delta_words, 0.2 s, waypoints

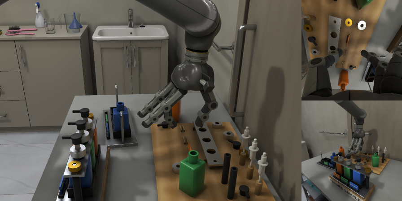R 100 419 773, -9 100 -2, -97 -9 -24, 55, tips 0 -40 176, 30 125 157, 0 38 178, -30 123 158. Camera 537, 0 42 91, 100 0 0

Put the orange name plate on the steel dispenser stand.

R right 10 down 34 near 6 cw 9t500500500i500499501m500500500r500503498
